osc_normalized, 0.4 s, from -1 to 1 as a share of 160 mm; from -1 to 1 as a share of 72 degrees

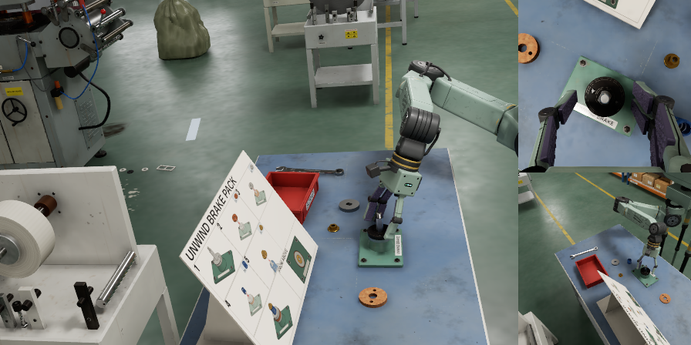R 594 216 69, 35 20 -91, 50 -87 0, 76. Base. Camera 452 1423 830, 29 -85 -44, -96 -26 -13

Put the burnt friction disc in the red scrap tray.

[-0.001, -0.002, -0.038, 0.000, 0.000, 0.000, -0.27, 0.000, 0.000, 0.000]
